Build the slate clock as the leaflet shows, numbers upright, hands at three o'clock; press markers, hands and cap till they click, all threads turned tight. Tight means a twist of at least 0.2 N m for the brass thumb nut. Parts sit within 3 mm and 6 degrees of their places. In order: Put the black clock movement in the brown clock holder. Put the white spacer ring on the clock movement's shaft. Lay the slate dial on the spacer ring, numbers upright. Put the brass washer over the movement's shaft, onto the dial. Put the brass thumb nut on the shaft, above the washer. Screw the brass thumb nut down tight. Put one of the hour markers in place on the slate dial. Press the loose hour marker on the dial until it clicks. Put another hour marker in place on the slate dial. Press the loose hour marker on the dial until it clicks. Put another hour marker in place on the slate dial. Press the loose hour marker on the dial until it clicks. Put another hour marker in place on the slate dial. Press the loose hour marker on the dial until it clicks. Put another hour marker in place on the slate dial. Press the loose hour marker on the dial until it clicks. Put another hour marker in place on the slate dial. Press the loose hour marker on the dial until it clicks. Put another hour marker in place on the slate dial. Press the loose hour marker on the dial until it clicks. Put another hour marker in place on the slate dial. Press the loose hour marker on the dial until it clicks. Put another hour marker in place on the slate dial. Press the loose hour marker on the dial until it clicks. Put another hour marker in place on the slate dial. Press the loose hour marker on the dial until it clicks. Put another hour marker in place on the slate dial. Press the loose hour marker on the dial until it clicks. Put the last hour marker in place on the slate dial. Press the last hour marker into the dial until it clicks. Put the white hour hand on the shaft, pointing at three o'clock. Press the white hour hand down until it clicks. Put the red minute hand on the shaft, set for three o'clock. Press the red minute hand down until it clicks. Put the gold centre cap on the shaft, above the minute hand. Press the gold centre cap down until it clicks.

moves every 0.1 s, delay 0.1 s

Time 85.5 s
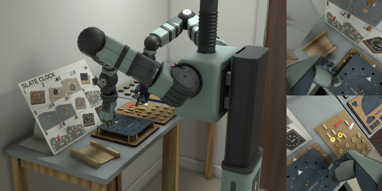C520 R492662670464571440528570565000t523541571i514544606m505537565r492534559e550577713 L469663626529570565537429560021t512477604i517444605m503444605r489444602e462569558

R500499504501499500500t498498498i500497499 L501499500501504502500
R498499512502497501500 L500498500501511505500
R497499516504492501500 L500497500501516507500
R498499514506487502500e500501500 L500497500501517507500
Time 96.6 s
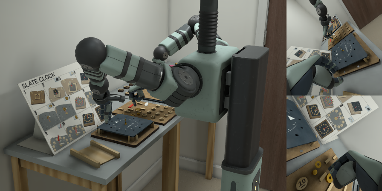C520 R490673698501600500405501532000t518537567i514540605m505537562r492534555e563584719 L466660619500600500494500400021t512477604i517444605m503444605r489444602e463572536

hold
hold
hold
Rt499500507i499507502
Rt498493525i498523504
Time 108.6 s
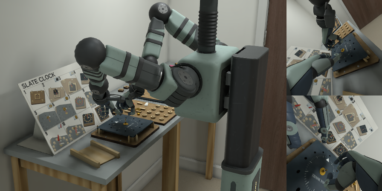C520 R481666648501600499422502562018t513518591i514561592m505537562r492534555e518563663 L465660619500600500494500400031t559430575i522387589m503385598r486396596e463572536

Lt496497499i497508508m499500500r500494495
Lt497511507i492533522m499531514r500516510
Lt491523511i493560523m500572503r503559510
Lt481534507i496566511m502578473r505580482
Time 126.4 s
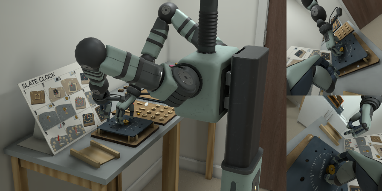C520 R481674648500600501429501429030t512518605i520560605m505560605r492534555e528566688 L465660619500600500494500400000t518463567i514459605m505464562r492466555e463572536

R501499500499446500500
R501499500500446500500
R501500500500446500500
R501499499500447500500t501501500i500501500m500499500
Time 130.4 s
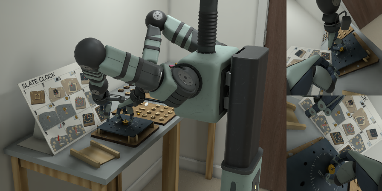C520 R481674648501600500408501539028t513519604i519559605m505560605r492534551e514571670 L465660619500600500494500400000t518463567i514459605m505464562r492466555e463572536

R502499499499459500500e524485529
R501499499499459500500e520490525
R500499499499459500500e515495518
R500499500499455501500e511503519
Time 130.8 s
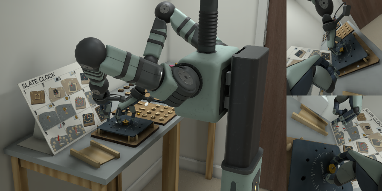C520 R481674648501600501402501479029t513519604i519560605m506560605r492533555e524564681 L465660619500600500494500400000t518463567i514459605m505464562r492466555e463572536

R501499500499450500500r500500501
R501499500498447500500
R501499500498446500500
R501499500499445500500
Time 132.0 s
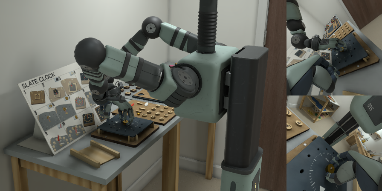C520 R481674648500600500577500436022t513522604i520557605m506556605r492533556e511577666 L465660619500600500494500400000t518463567i514459605m505464562r492466555e463572536

R502500502500506500500t500503499i500501500m500499500
R502500501500517500500t501509498i499498500m500498499r500500498
R502500500500535500500t502515496i499495499m499495498
R502500500500547500500t502512497i499496499m499496498r500500497
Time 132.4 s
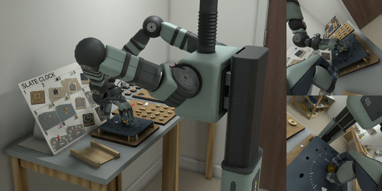C520 R481674648500600500563500422020t512523604i520556605m506555605r492534555e512577669 L465660619500600500494500400000t518463567i514459605m505464562r492466555e463572536

R503499500500551500500t503513496i499495498m500495498
R503499499500552500500t503515496i499494498m500494498r500500498e523488532
R503499499500552500500t503516495i499493498m500493497r500500498
R503499499500552500500t504519494i499493498m500493497r500500498
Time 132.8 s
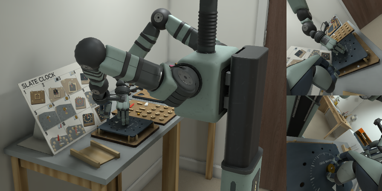C520 R481674648500600500491500400018t511524604i519555605m505554604r492534552e520571683 L465660619500600500494500400000t518463567i514459605m505464562r492466555e463572536

R502499498500552500500r500500498
R502499498500553500500t504520494i499491498m500491497r500500498
R502499498501552500500r500500498
R502499498501549500500
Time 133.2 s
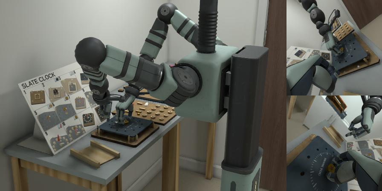C520 R481674648501600500423500436017t511525604i519555605m506554604r492534549e527566688 L466660619500600500494500400000t518463567i514459605m505464562r492466555e463572536

R502500498500545501500t505518494r500501499e490496480
R502500498500541501500t504514496i500494498m499494498e488504484
R502500499501540500500t504512496i500495498m499495498r500501499e482509481
R501499499501540500500t504510497e477515475
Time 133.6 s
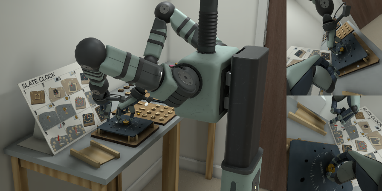C520 R481674648501600500400501497017t511525604i520556605m505554605r492534548e524564681 L465660619500600500494500400000t518463567i514459605m505464562r492466555e463572536

R500499499501542501500r499501499e474521471
R500498499501546501500t503513496i499493498m500493497
R500498499501543501500t502509498i499496499m500496499r500501500e482512459
R500498499501527501500t500502500i500499500m500499500r501499500
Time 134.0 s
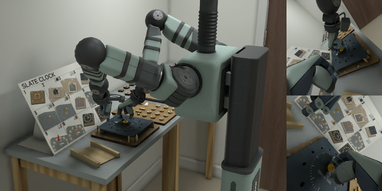C520 R481674648501600500418501558018t513524604i520556605m505554604r491535547e514571667 L465660619500600500494500400000t518463567i514459605m505464562r492466555e463572536

R500498500500511501500t500499500i500501500m500501500
Ri500501500m500501500
R501499500t501500500i500502500m500501500
Rt501500500i500502500m500502500
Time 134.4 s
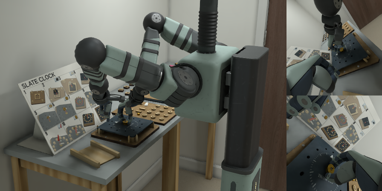C520 R481674648500600499429501570022t511522604i520557605m505555605r492534547e512572661 L465660619500600500494500400000t518463567i514459605m505464562r492466555e463572536

Rt501498500i500503500m500503500
Rt501498499i500502500m500503500
Ri501500500
R502500501500499500500t500498500i500500501m500502500r500500503
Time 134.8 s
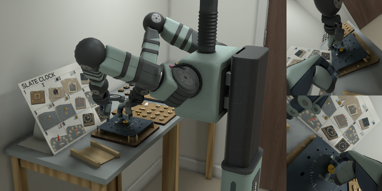C520 R481674648500600500429500570026t512520604i520560605m505558605r492534547e512572661 L465660619500600500494500400000t518463567i514459605m505464562r492466555e463572536

R502500501500483500500r500499505
R501500500500462500500i499501500r499500506
R502500500500455500500i500501500r499500505e520486539
R502500501499457500500e524481532
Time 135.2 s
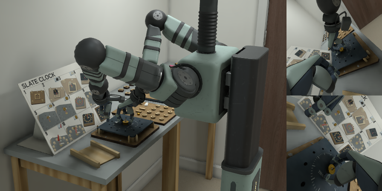C520 R481674648501600500408500540029t512518604i520560605m505560605r492534553e514571668 L465660619500600500494500400000t518463567i514459605m505464562r492466555e463572536

R502500500499460499500t501500500e523484529
R502500499499460500500e519490525
R501500499499458500500e515496522
R500500499499456500500
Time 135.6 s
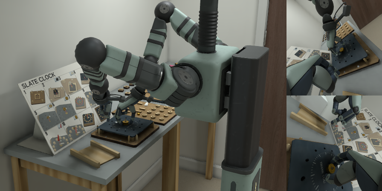C520 R481674648500600501402501480029t513518604i520561605m505560605r491534555e524564680 L465660619500600500494500400000t518463567i514459605m505464562r492466555e463572536

R501500500499451500500
R502500501499447500500
R501500500499446500500
R501499499499447500500
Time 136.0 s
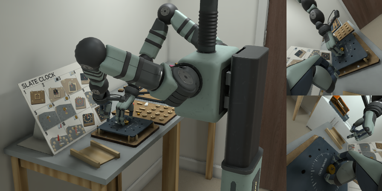C520 R481674648500600500442500418029t513518604i520561605m505560605r491534555e527567689 L465660619500600500494500400000t518463567i514459605m505464562r492466555e463572536

R501499500500447500500
R501500500500446500500
R502500500500447499500r500500501
R502499500500447499500t500503500i500496500m500497500
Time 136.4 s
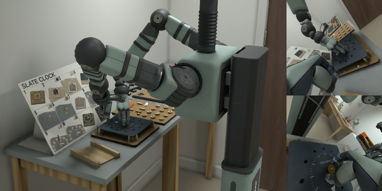C520 R481674648499600500520500402029t513518604i520561605m505560605r491534555e519572682 L465660619500600500494500400000t518463567i514459605m505464562r492466555e463572536

R502499500500447500500t500505500i500494500m500495500
R502499499500458500500i500494500
R502499499500481499500t500502500i500499500m500499500
R502500500500500500500t500505499i499498499m500499499r500500499
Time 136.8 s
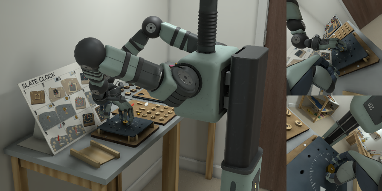C520 R481674648500600500577500436022t513521605i520555606m505556605r491534556e511577667 L465660619500600500494500400000t518463567i514459605m505464562r492466555e463572536

R502500501500506500500t501513496i499494498m500496498r500500497
R502500501500515500500t501512497
R502500500500533500500
R502500500500547500500t502512497m500496499r500500498
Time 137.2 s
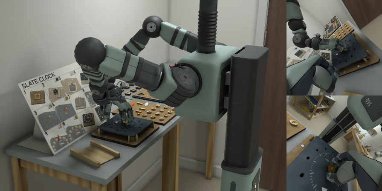C520 R481674648500600500564500423019t512523604i520555605m505555604r491534553e511577669 L465660619500600500494500400000t518463567i514459605m505464562r492466555e463572536

R502500500500551500500t503515496i499493498m500495498r500500498
R502500500500551500500t503517495i499492498m500494498r500500498
R502500499500552500500t504519494i498491497m500493497r500500498e523489527
R502500499501551500500t504518494r500501498
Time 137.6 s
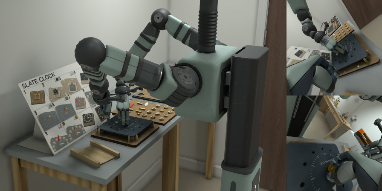C520 R481674648500600500492500400018t511524604i520554605m505554604r491534551e520572683 L465660619500600500494500400000t518463567i514459605m505464562r492466555e463572536

R502500499501551500500t505520494i498490497m500492498r500501498
R502500499501551501500r500501498
R502500499501552501500
R502500499500549500500t504515496i499492498m500494498r500501498
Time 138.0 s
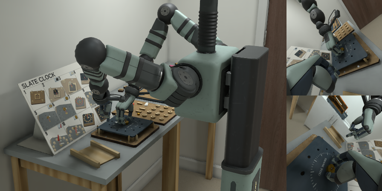C520 R481674648500600500424500435017t512524604i520554605m505554605r491535548e527567688 L465660619500600500494500400000t518463567i514459605m505464562r492466555e463572536

R502500499500545500500t504513496i499493498m500495498e490496481
R502500499501541500500t503510497i499494498m500496498e487503483
R502500499501540500500t503509498i499494499e482509480
R501500499501540500500i499493498e477515475
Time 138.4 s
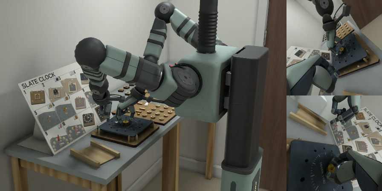C520 R481674648501600500400501496018t512524604i520555605m505555605r491536547e524564681 L465660619500600500494500400000t518463567i514459605m505464562r492466555e463572536

R501500500501541500500t503513496i499491498m499494498e474520471
R500499500501545500500e475518460
R500499499501544501500t502509498i499495499m500496499
R501499499502529501500t500502500i500499500m501500500
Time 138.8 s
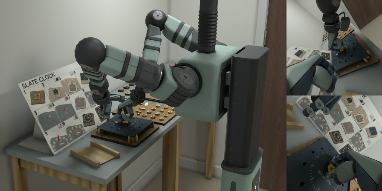C520 R481674648501600499418501557018t513523604i520554605m505554604r491536547e514571669 L465660619500600500494500400000t518463567i514459605m505464562r492466555e463572536

R501499500501512500500t500499500i500501500m501501500
Ri500501500m500501500
Rt501500500i500502500m500501500
Rt501500500m500502500
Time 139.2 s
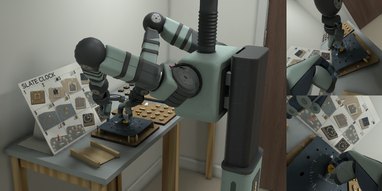C520 R481674648500600500429500571022t512521605i520556606m505555605r491536547e512572661 L465660619500600500494500400000t518463567i514459605m505464562r492466555e463572536

Rt501497500i500504500m500504500
Rt501496500
Ri500503500
Rt500499500r500499504
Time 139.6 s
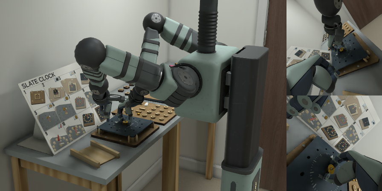C520 R481674648500600500429500571028t513518605i520560606m505559605r491536547e512572661 L465660619500600500494500400000t518463567i514459605m505464562r492466555e463572536

R502500500500485500500m500501500r500498505
R502500500500464500500r500498506
R502500501499455500500r500499504e520488543
R502501501499457500500r500500503e524484537
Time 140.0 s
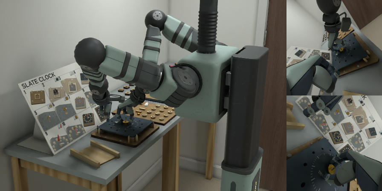C520 R481674648500600500409500542030t513518605i520561606m505560605r491534552e514571667 L465660618500600500494500400000t518463567i514459605m505464562r492466555e463572536

R502501499499459499500e523486530
R502501498499459499500e520490525
R501501498499458500500i500500499e515496521
R501500499499456500500
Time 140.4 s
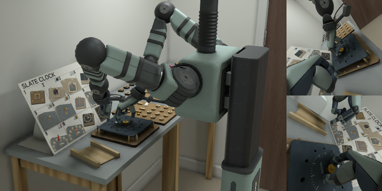C520 R481674648500600500402500481030t513518605i520561606m505560605r491534554e524564680 L465660619500600500494500400000t518463567i514459605m505464562r492466555e463572536

R501500500499452500500
R501500501499448500500
R502500501499446500500i500500501r500500501
R501500500500446500500
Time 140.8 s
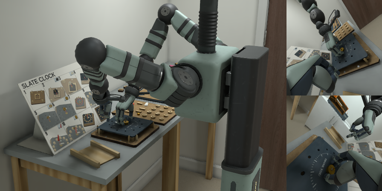C520 R481674648500600500440500420030t513518605i520561605m505560605r491534554e527567689 L465660619500600500494500400000t518463567i514459605m505464562r492466555e463572536

R501500500500446500500
R501500500500446499500
R501500500500446499500
R501500500500447500500t500503500i500496500m500498500
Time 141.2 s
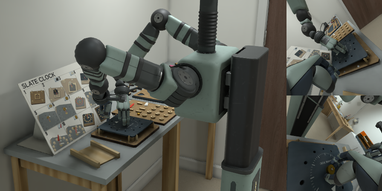C520 R481674648500600500518500402030t513518605i520561606m505560605r491534555e520572683 L465660619500600500494500400000t518463567i514459605m505464562r492466555e463572536

R502500500500447500500t500505500i500494500m500496500
R502499500500456499500t500505500i500494500m500496500
Rt500504500m500496500
R501500500500499500500t500506498i500497499m500499499
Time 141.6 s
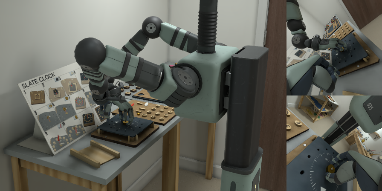C520 R481674648500600500577500436022t513521605i520555606m505557605r491534555e511577667 L465660619500600500494500400000t518463567i514459605m505464562r492466555e463572536

R502500501500506501500t501514496i499494498m500496498r500500498
R502500501500513500500t502520493i499491497m500493497
R502500500500531500500i499491497r500500498
R502500499500546500500t503520493i499489496m499492497r500500498
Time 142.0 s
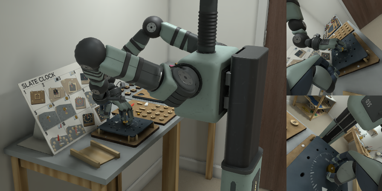C520 R481674648500600500565500424018t512524604i520554605m506555604r491534554e511577669 L465660619500600500494500400000t518463567i514459605m505464562r492466555e463572536

R502500499500551500500i498489497r500500498
R503500500500552500500i498490497r500500498
R502500499500551500500t505519494m500493498r500500498e523490529
R502500499501551500500
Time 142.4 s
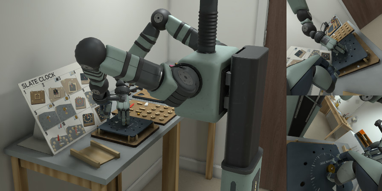C520 R481674648500600500494500400017t510524604i520554605m505554604r491534551e520572683 L466660619500600500494500400000t518463567i514459605m505464562r492466555e463572536

R502500499501552500500t506517494i498491497m500494498r500501498
R502500499500552500500t506516495i499492498m500495498r500501498
R501500499500552500500t505511497i499495499m500497499r500501498
R501500500501550500500t503513496i499494498m500495498r500501498
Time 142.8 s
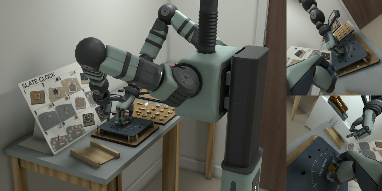C520 R481674648501600500426500433017t513524604i520553605m505555604r491535549e527567689 L465660619500600500494500400000t518463567i514459605m505464562r492466555e463572536

R501500500501546501500e489494478
R501501500501543500500t502514496i499493498m500494498e486502481
R501501501501541500500t502516495i499492497m500492497e482509480
R501500501501539500500t502517495e478514476
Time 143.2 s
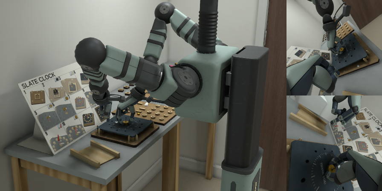C520 R481674648501600499400501496017t513524604i520553605m505555604r491536547e524565682 L465660619500600500494500400000t518463567i514459605m505464562r492466555e463572536

R501500501501540500500e475520472
R501500501501544500500i498491498e475519462
R501499501502545500500t502513496i498494498m499494498
R501499501502530501500t500504499i500498499m500498499
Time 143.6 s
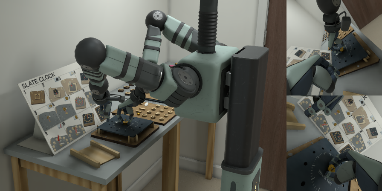C520 R481674648501600499417501556017t514524604i520553605m506555604r491536547e514572669 L465660619500600500494500400000t518463567i514459605m505464562r492466555e463572536

R502499501501513501500t500500499i500501500m500501500
Rt500499500
Ri500501500m500501500
Rt500499500i500501500m500501500
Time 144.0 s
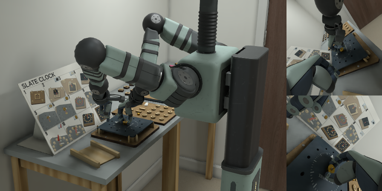C520 R481674648500600500429500571021t514522604i520555605m505556605r491536547e511573661 L465660619500600500494500400000t518463567i514459605m505464562r492466555e463572536

Rt500498500i500503500m500503500
Ri500503500m500502500
Rt500498500r500500501
R501500500499486500500i500502500m500501500r500499504
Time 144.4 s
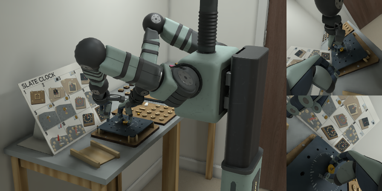C520 R481674648500600501429500571025t514520604i521558605m505559605r491536547e511573661 L465660619500600500494500400000t518463567i514459605m505464562r492466555e463572536

R501500500499465499500t499498500i500502500r500498505
R502500501499456500500m500501500r500498505e519489543
R503501501499457500500r500499504e523485537
R502501499499459500500e523485530
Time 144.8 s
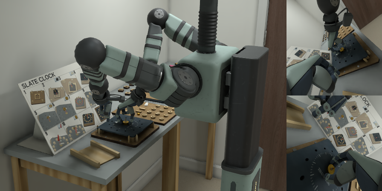C520 R481674648500600500404500528028t513519604i520560605m505560605r491534553e516570672 L465660619500600500494500400000t518463567i514459605m505464562r492466555e463572536

R502501498499460499500i500501501e520489525
R501500499499459500500e516495521
R501500499499456500500
R501501500499452500500
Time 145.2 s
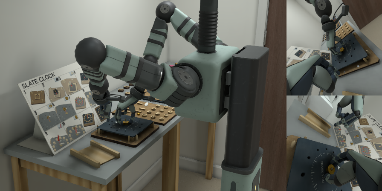C520 R481674648500600501405500467029t513518604i520561605m505560605r491534554e525564683 L465660619500600500494500400000t518463567i514459605m505464562r492466555e463572536

R501501500499448500500
R502501500500446500500
R502501500500446499500i500499500
R502501500500446499500
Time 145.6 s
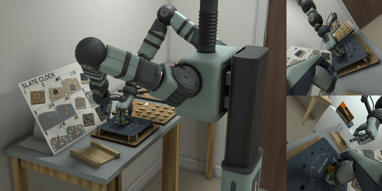C520 R481674648499600500456500410029t513518604i520561606m505560605r491534554e527568689 L465660619500600500494500400000t518463567i514459605m505464562r492466555e463572536

R501501500500446499500
R501500500500447500500
R502500500500446500500t500501501i500496500m500499501r500500501
R501500500500446500500t500504501i500494500m500496501
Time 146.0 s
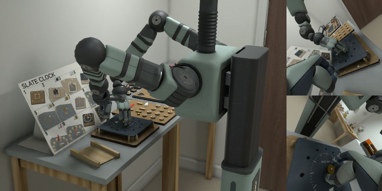C520 R481674648499600499535500406029t513518604i520560606m505560605r491534555e518573680 L465660619500600500494500400000t518463567i514459605m505464562r492466555e463572536

R501500500501454500500
R501500499501477500500t500502500i500498500m500499500
R501501499500497500500t500511497i499494498m500495498r500500499
R501501501500505500500t500518494i499491497m499492497r500500497
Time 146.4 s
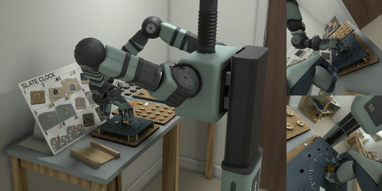C520 R481674648500600500577500436022t514521605i520555606m505557605r491534555e511577666 L465660618500600500494500400000t518463567i514459605m505464562r492466555e463572536

R502501501500512500500t501521493i499490496m499491496
R502501500500530500500i499490497
R502501499500545500500t502517494m500492497r500500498
R502501499500551500500t504517495r500500498
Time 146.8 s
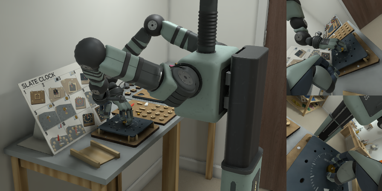C520 R481674648500600500553500415017t511524604i521553605m505555604r491534552e513576672 L465660619500600500494500400000t518463567i514459605m505464562r492466555e463572536

R501501499500552500500t505516496i498492498m500493498r500500498e523491535
R501501500500553500500i498493498r500500498
R501501500500553500500t506515496i498494498m500494498r500501498
R501501500500553500500t506513496i499495498m500495498r500501498
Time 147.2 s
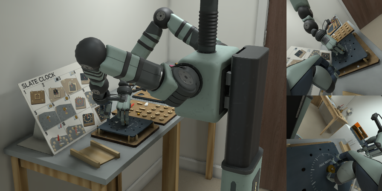C520 R481674648500600500478500402017t511524604i520553605m505555605r491534550e522571686 L466660619500600500494500400000t518463567i514459605m505464562r492466555e463572536

R501501500500553500500t506510498i499496499m500496499r500501498
R502501500500552500500t505509498
R502501500500551500500t504511497r500501499
R501501500501547500500t504510497r500501499e489495479
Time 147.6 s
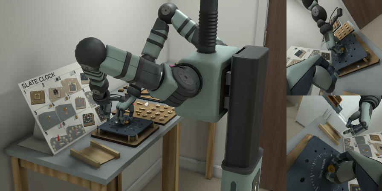C520 R481674648500600500416500446018t513523604i520553605m505555605r491535548e528566689 L465660619500600500494500400000t518463567i514459605m505464562r492466555e463572536

R501501500501544500500e486502480
R502502501501542500500e481509480
R502501501501540500500t502511498i499495499m499495498e477515476
R501501501501540501500e474521474
